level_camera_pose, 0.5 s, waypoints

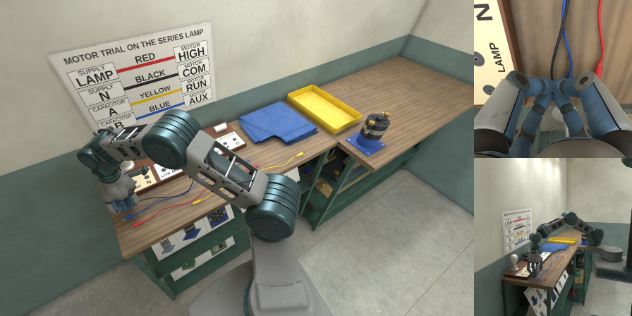R -390 708 414, -5 100 -3, -26 -4 -96, 3, tips 0 -10 155, 9 0 155, 0 12 157, -14 0 157. Base. Camera 749, 0 74 67, 100 0 0
R403677353495600497474496404003t500500500i500500500m500500500r500500500 B500500500

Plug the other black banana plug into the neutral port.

R405669355515598515498515401000t500512493i479500487m500475484r524500485
